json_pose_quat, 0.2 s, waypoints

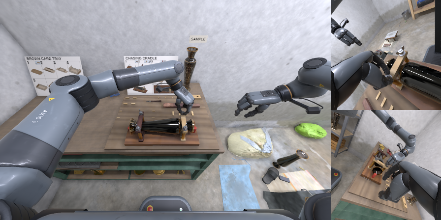R 462 -350 223, 5 24 -97, 17 95 24, 20, tips 17 21 124, 26 72 125, 6 44 75, -13 41 66. L 527 -95 163, -2 -1 -100, 53 85 -2, 2, tips 21 -32 123, 24 -55 123, 6 -45 64, -14 -43 58. Base. Head 0 47. Camera 129 2 603, 68 0 -73, 0 -100 0
{"right": {"position": [0.462, -0.350, 0.223], "rotation": [0.015, 0.090, 0.988, 0.121], "gripper": 0.020, "thumb": [0.017, 0.021, 0.124], "index": [0.026, 0.072, 0.125], "middle": [0.006, 0.044, 0.075], "ring": [-0.013, 0.041, 0.066]}, "left": {"position": [0.527, -0.095, 0.163], "rotation": [0.010, -0.276, -0.961, 0.009], "gripper": 0.002, "thumb": [0.021, -0.032, 0.123], "index": [0.024, -0.055, 0.123], "middle": [0.006, -0.045, 0.064], "ring": [-0.014, -0.043, 0.058]}, "base": [0.000, 0.000, 0.000], "head": [0.001, 0.821]}

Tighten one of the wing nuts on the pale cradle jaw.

{"right": {"position": [0.463, -0.352, 0.222], "rotation": [0.014, 0.090, 0.988, 0.122], "middle": [0.006, 0.044, 0.074]}, "left": {"position": [0.528, -0.098, 0.162], "rotation": [0.011, -0.275, -0.961, 0.007], "gripper": 0.000, "thumb": [0.018, -0.038, 0.122], "index": [0.024, -0.054, 0.123], "middle": [0.006, -0.045, 0.066], "ring": [-0.014, -0.042, 0.059]}}
